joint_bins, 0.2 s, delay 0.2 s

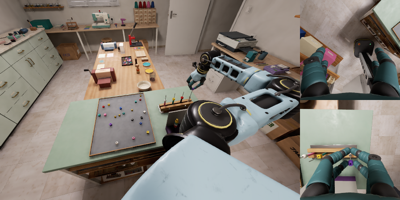R joints 91 130 -94 98 -93 73 -81, 200 -689 173, 19 -17 -97, -66 -75 0, 0, tips 19 -5 131, 19 8 130, -19 15 131, -19 -12 131. L joints 123 70 -96 109 -71 110 -49, 403 318 359, 0 0 -100, 0 -100 0, 112, tips 19 66 131, 19 -66 131, -19 -66 131, -19 66 131. Torso joints 738. Base. Head -54 46. Camera 99 -67 620, 40 -57 -72, -81 -58 0

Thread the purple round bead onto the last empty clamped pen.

128 127 121 127 127 121 128 0 128 128 128 128 128 128 128 128 128 128 128 128 128 128 128 128 128 128 128 255 128 128 128 128 128 128 128 128 128 128 128 128 128 128 128 128 128 128
